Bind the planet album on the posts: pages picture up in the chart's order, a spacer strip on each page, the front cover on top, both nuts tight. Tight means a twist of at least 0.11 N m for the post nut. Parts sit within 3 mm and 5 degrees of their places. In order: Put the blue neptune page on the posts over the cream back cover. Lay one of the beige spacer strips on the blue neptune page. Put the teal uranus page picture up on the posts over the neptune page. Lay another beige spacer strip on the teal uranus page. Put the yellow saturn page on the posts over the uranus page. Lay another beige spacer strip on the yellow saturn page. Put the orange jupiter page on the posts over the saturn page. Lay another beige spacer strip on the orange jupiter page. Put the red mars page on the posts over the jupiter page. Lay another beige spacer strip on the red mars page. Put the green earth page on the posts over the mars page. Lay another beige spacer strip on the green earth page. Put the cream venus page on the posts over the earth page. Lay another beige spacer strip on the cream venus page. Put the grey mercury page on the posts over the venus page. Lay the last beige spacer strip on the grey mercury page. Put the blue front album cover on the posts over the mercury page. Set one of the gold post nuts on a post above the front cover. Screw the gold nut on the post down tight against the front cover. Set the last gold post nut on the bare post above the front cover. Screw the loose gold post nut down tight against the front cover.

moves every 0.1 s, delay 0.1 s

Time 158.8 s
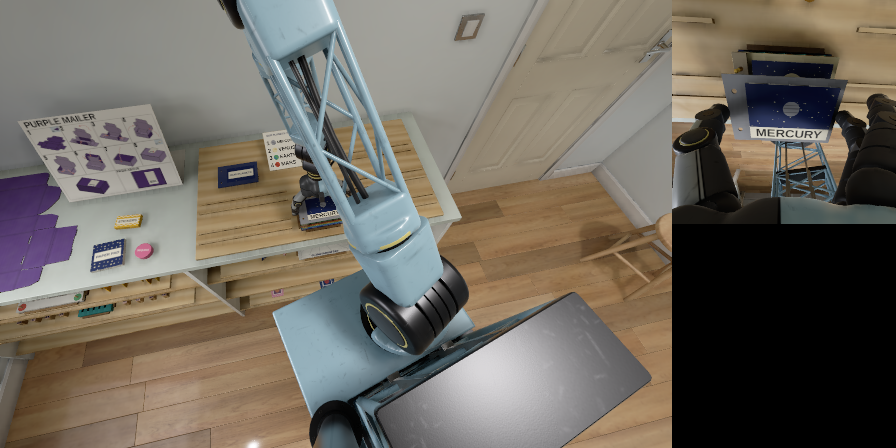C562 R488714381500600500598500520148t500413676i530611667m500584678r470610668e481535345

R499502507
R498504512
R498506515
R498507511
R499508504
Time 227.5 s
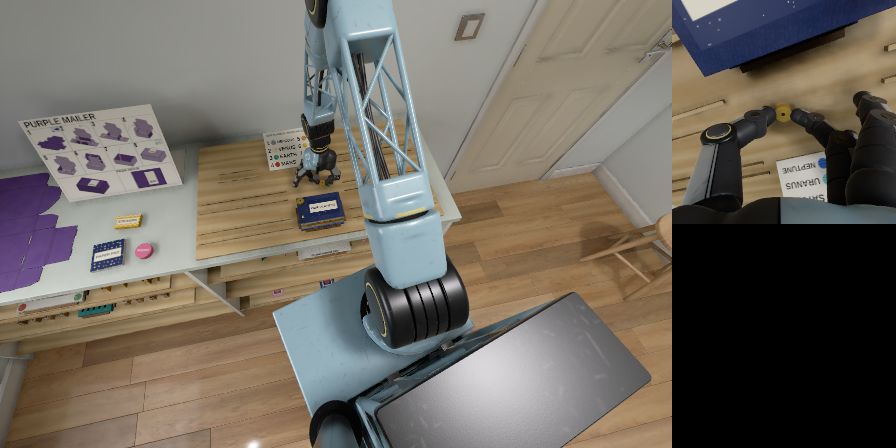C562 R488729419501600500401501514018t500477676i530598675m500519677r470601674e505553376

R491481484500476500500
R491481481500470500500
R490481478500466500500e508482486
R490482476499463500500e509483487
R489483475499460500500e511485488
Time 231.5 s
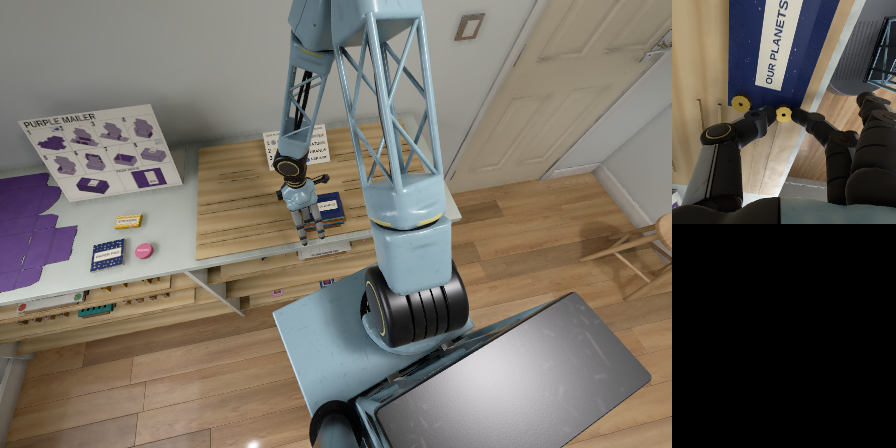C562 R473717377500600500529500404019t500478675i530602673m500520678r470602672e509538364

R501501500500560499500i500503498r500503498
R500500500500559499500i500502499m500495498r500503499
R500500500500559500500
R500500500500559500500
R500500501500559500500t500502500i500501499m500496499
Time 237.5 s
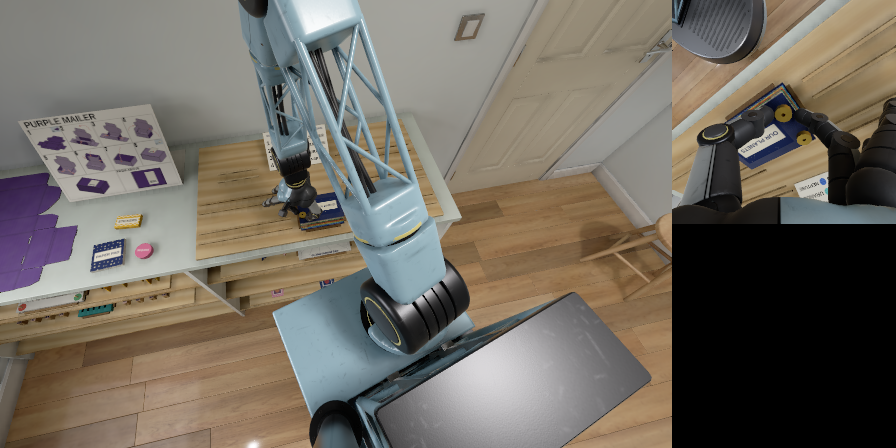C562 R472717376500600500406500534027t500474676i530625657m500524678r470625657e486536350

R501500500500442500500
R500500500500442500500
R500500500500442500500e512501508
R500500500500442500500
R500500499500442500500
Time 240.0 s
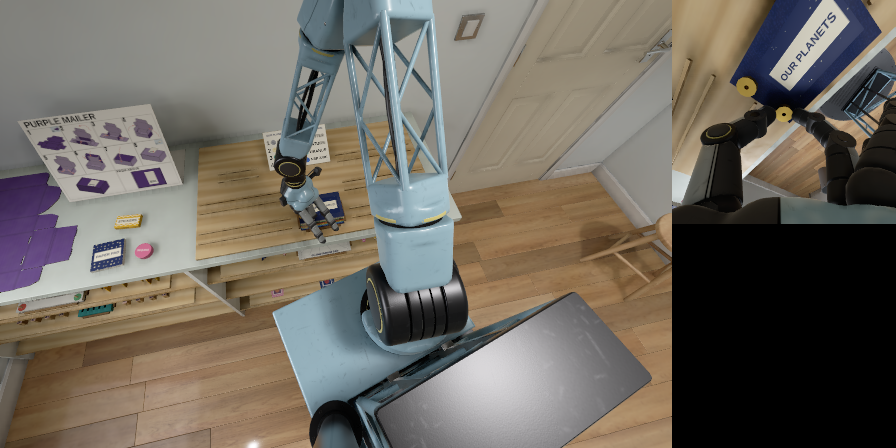C562 R473717377500600500572500430020t500477676i530625657m500521679r470625657e513540366

R500499500500534500500t500503499i500493506m500493498r500493506
R500499500500543500500i500492506m500494498r500493506
R500500500500551500500i500492506r500493505
R500500500500556500500t500504499i500493505r500495503
R500499500500557500500i500494504r500498501
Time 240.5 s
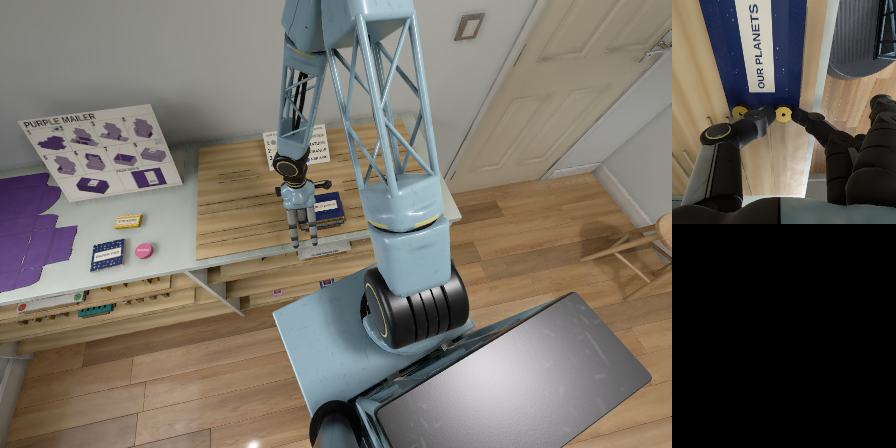C562 R473717376500600500504500400020t500477676i530613666m500520678r470613666e505537362

R500499500500557499500r500496502
R500499500500557499500
R500499500500558500500
R500500500500558500500
R500500500500557500500
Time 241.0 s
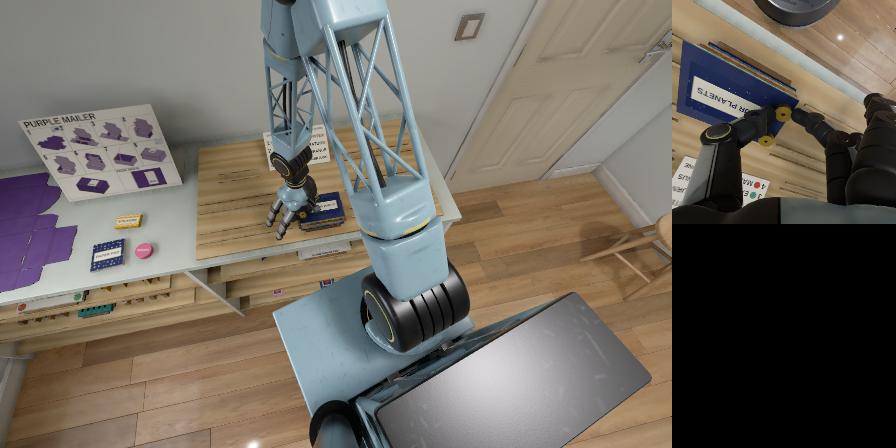C562 R473717376500600500415500448020t500477676i530609669m500520678r470609668e495536355

R500499500500557500500
R500499500500557500500
R500500500500557500500
R500500500500557500500e482500489
R500499499500557500500
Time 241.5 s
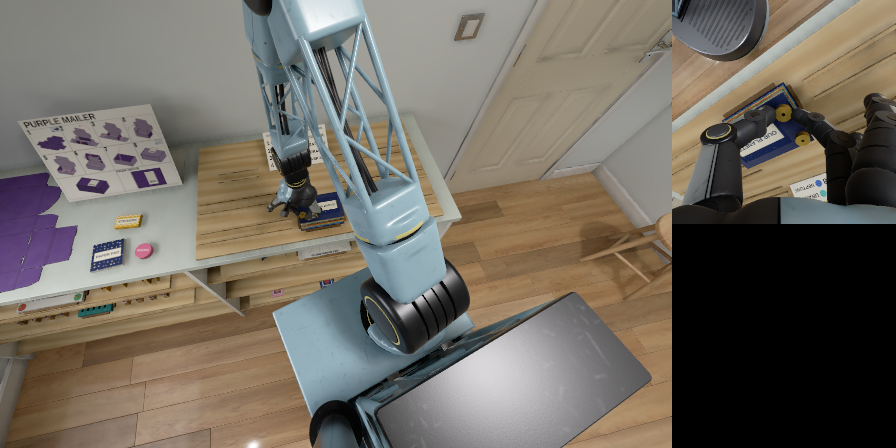C562 R472717376500600500413500549019t500477676i530608669m500520678r470609668e488536351

R500499499500558500500
R500500499500558500500
R500500499500557500500
R500499499500557500500
R500499500501557500500
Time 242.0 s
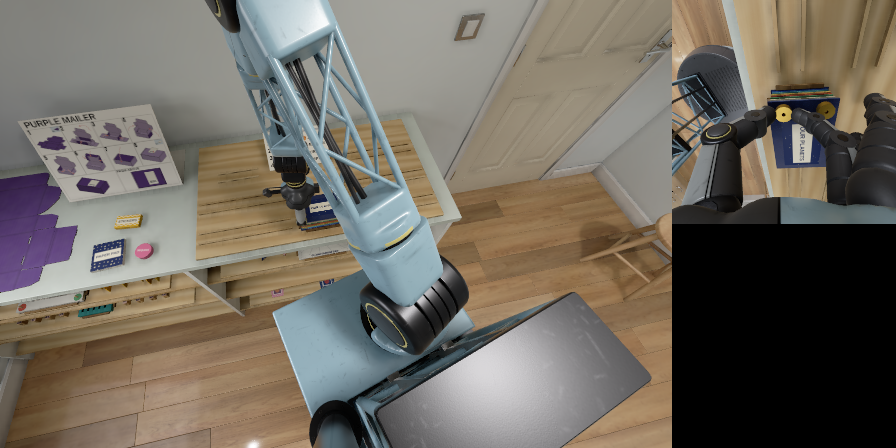C562 R473717376500600499501501600019t500477676i530608669m500520678r470609668e479537345

R500500500501557500500
R500500500500557500500
R500500500500556500500
R500499500501554500500e473508480
R500499500501551500500
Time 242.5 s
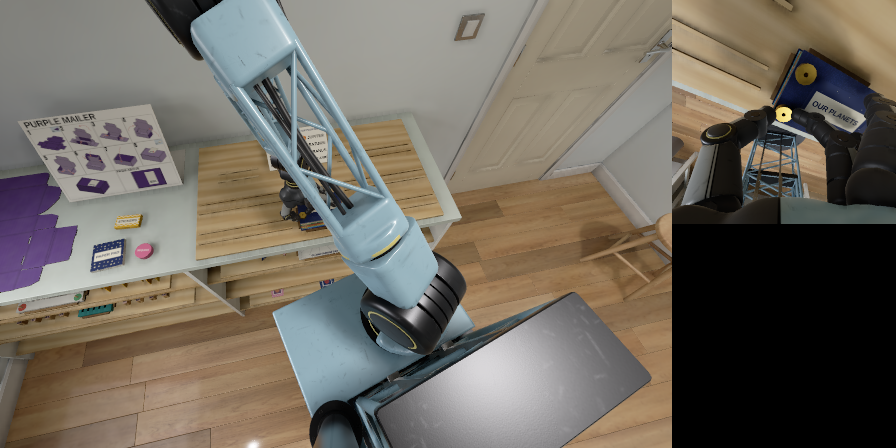C562 R473717376500600499587500549019t500477676i530608669m500520678r470609668e467539338

R500500500500550500500
R500500500500548500500
R500500500501546500500
R500500499501545500500
R500500500500545500500e481510484
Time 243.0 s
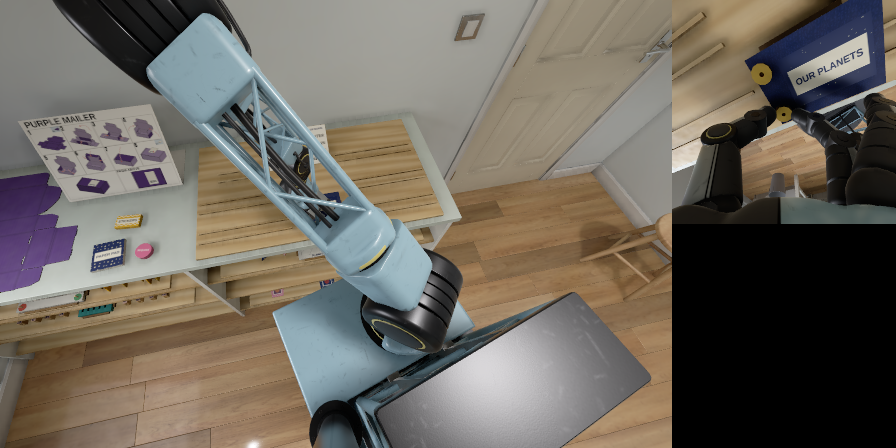C562 R473717376500600500593500462019t500477676i530608669m500520678r470609668e456543329

R500500500500544500500
R500500500500542500500
R500499500500539500500
R500500500500530500500e488507491
R500500500500521500500
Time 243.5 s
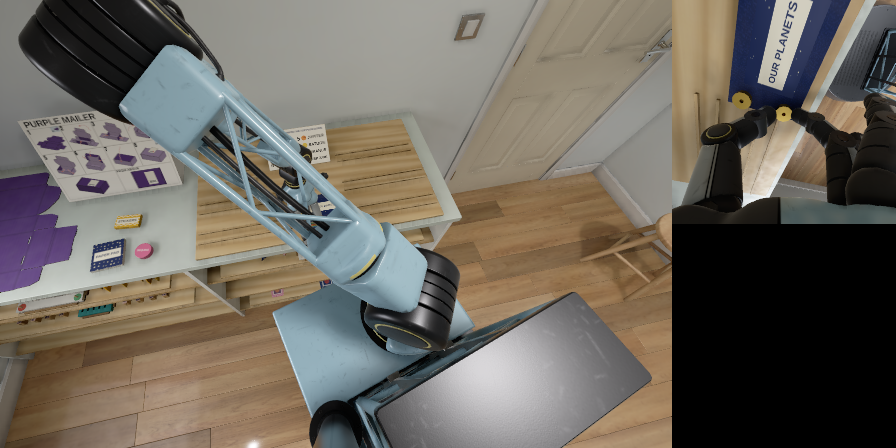C562 R472717376500600500541500409019t500477676i530608669m500520678r470609668e448548323

R500500500500511500500
hold
hold
R500500500500497500500t500502499m500496499r500499501
R500500500500493500500t500501500m500499500
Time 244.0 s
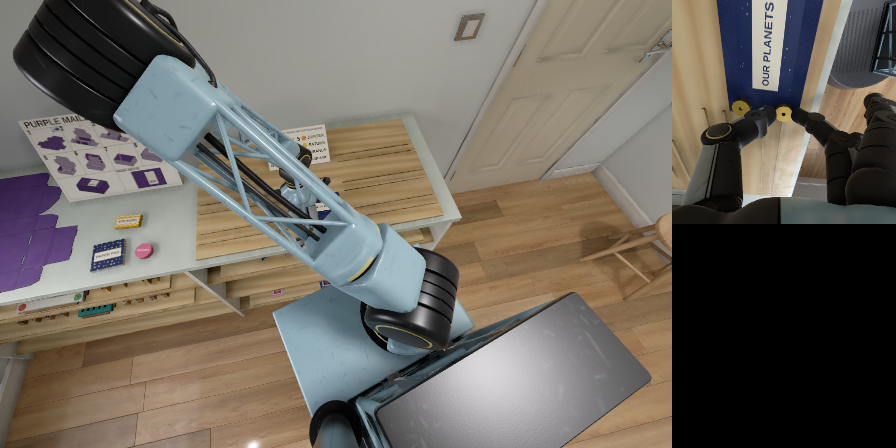C562 R472717376500600500528500404019t500477676i530608669m500520678r470609668e445549321

R500500500500487500500t500499500m500501500r500500499
R500500500500481500500r500500499
R500500500500472500500t500499500m500501500r500501499e508495506
R500500500500463500500t500498500m500501500r500501500
R501500500500458500500t500496500m500503500
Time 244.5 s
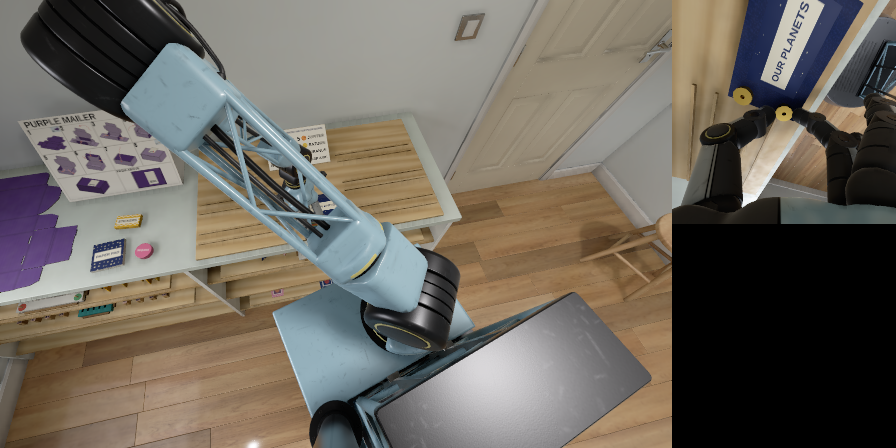C562 R472717376500600500560500420022t500476676i530608669m500522679r470609668e448548323

R501500500500456500500
R501500500500455500500t500499500i500501499r500501500
R500500500500454499500i500508494r500508495e514493511
R500499500500453499500i500512491r500511492
R500500500499452500500i500511492r500511492
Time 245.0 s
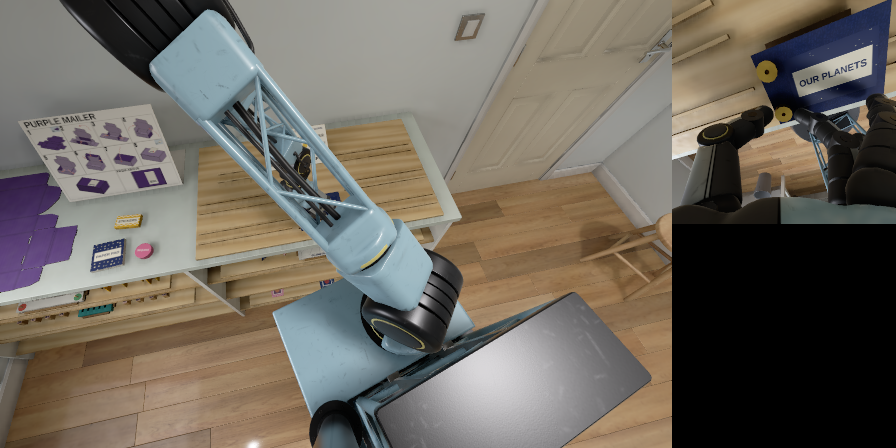C562 R472717376500600500600500491028t500473676i530613666m500524679r470614666e457543330

R501500500499451500500i500508494r500508494
R501500501500448500500i500505496r500504496
R500499500500446500500i500503497r500502498
R500499500500444500500i500502498r500503497
R500500500499443500500r500503497
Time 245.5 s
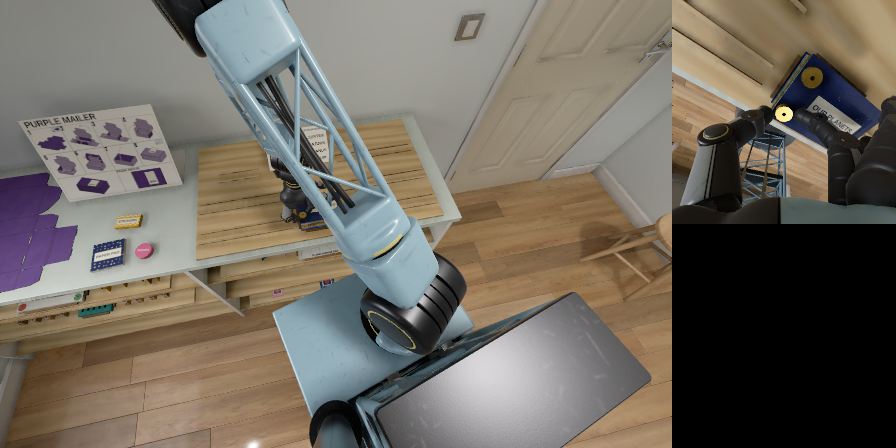C562 R472717376500600500565500576028t500474676i530623658m500524679r470621660e469538338

R500500500499443500500r500505496
R500500500500442500500
R500500500500442500500r500503497
R500500500500442500500
R500500500499442500500
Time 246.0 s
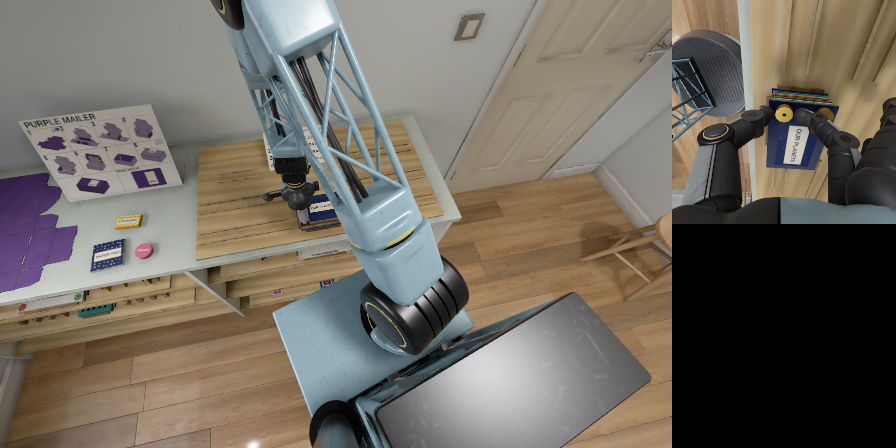C562 R472717376500600500464500593028t500474676i530624657m500524679r470625657e480536346

R500500500499442500500
R500500500500443500500
R500500500500443500500e511500507
R500500500500442500500
R500500500500442500500
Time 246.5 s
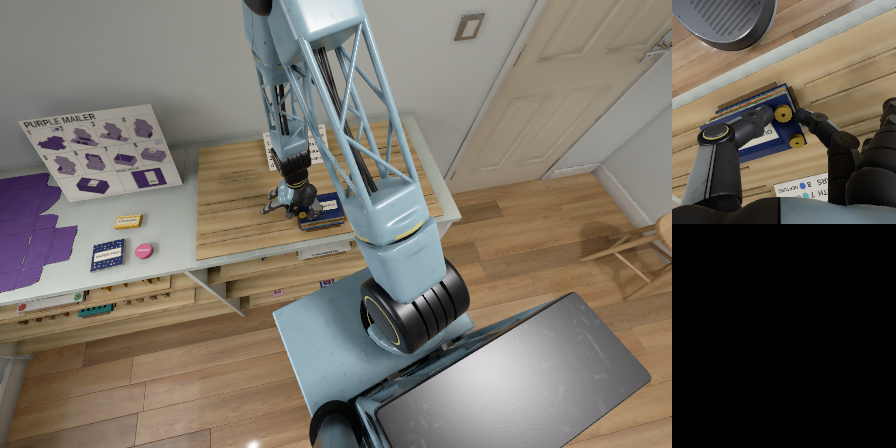C562 R472717376500600500401500513028t500474676i530624657m500524679r470625657e488536351

R501500500500442500500
R501500500500442500500
R500500500500442500500
R500500500500442500500
R500500500500442500500
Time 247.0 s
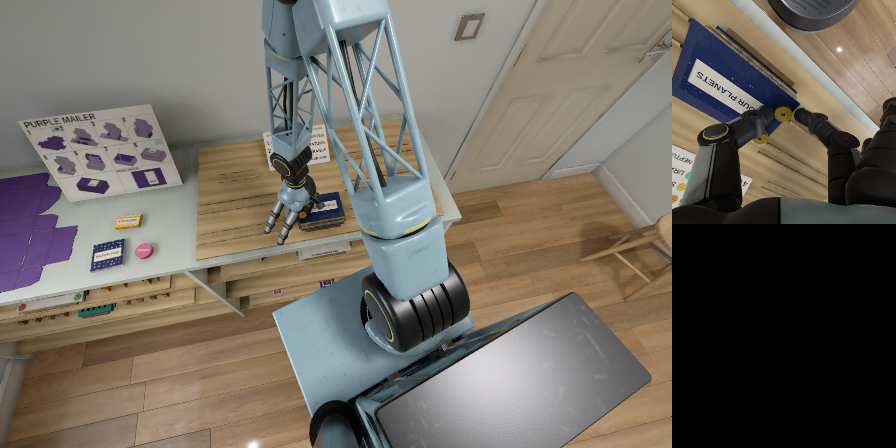C562 R473717376500600500442500419028t500474676i530624657m500524679r470625657e496536356

R500500500500443500500e518503511
R500500500500443500500
R501500500500442500500
R501500500500446500500
R501500500500454500500e521505512
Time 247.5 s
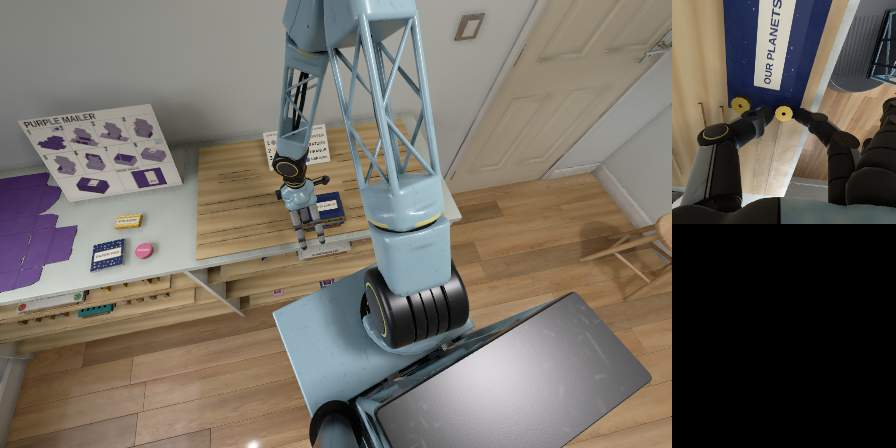C562 R473717377500600500544500410028t500474676i530624657m500524679r470625657e506538362

R500500500500464500500
R499500499500474501500
R500500500499485501500
R501500500499494500500
R500500500500499500500
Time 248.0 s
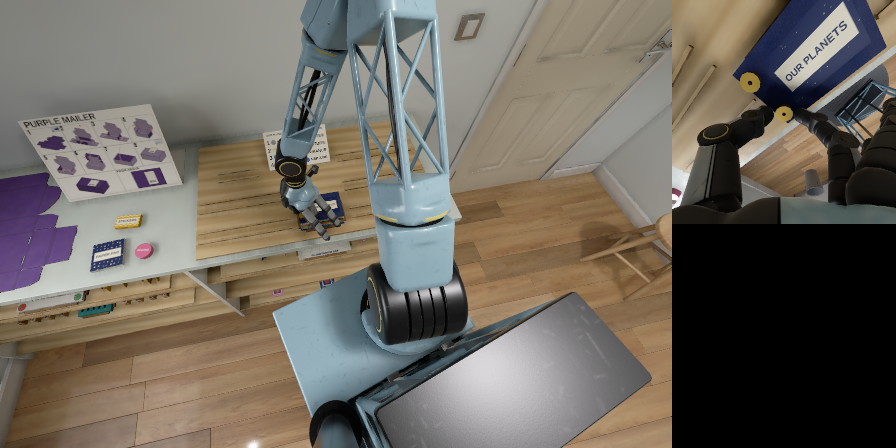C562 R473717377500600500582500443028t500474676i530624657m500524679r470625657e515540367

hold
hold
R500500500500502500500t500504500m500495499
R500500500500504500500t500505500m500494499
R500500499500508500500t500505500m500494500
